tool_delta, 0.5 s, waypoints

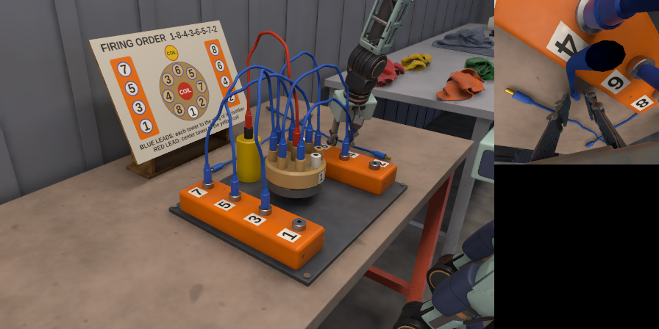R 256 476 1058, -7 93 36, -98 0 -19, 32. Base. Camera 1311, 0 45 89, 100 0 0

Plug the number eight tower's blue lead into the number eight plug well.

R500499500499500500469 B500500500
